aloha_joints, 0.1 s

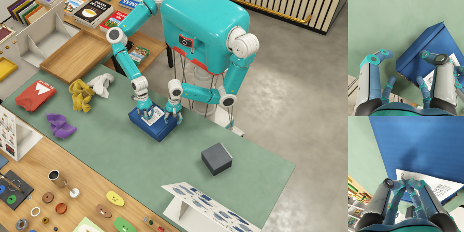R joints 69 25 -88 86 62 -50 -58, 462 2 82, 22 32 -92, -78 62 3, 0, tips 0 -6 121, 4 0 122, 0 6 121, -5 0 122. L joints 13 0 -31 111 -2 -111 -142, 374 110 91, 24 2 -97, 97 6 24, 75, tips 0 44 123, 44 0 124, 0 -44 124, -44 0 124. Torso joints 544. Base. Camera 951 882 1501, -35 -45 -82, -71 70 -8
[0.235, 0.007, -0.542, 1.941, -0.034, -1.937, -2.478, 0.59, 0.000, 0.044, 0.123, 0.044, 0.000, 0.124, 0.000, -0.044, 0.124, -0.044, 0.000, 0.124, 1.202, 0.434, -1.529, 1.502, 1.079, -0.880, -1.010, 0.00, 0.000, -0.006, 0.121, 0.004, 0.000, 0.122, 0.000, 0.006, 0.121, -0.005, 0.000, 0.122, 0.544, 0.000, 0.000, 0.000]

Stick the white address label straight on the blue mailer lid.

[0.230, 0.004, -0.555, 1.908, -0.036, -1.899, -2.468, 0.61, 0.000, 0.045, 0.123, 0.045, 0.000, 0.124, 0.000, -0.045, 0.124, -0.045, 0.000, 0.124, 1.193, 0.428, -1.535, 1.485, 1.085, -0.874, -1.021, 0.00, 0.000, 0.014, 0.106, -0.025, 0.000, 0.096, 0.000, -0.022, 0.097, 0.025, 0.000, 0.095, 0.544, 0.000, 0.000, 0.000]
